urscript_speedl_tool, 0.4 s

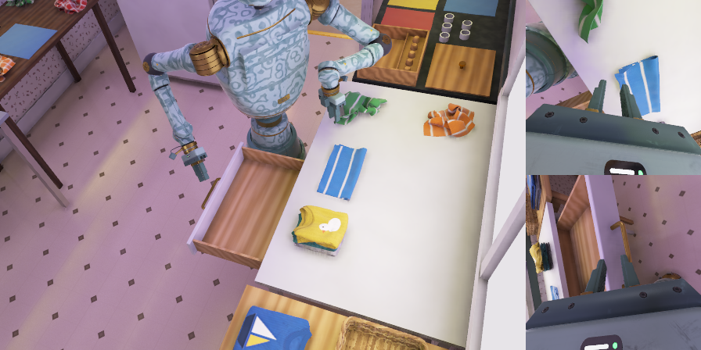R -419 1478 1152, 33 66 -67, -72 64 27, 27. L 134 1344 1312, 10 98 -15, 56 -18 -81, 26. Base. Camera 2279, -9 79 61, 99 11 0

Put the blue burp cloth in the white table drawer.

speedl(in_tool([0.034, -0.057, -0.058, -0.01, 0.00, -0.01]), a=5) # right
rq_move(193) # right
speedl(in_tool([-0.001, 0.016, -0.087, 0.00, 0.00, 0.00]), a=5) # left
rq_move(194) # left
set_base([0.000, 0.000, 0.000])
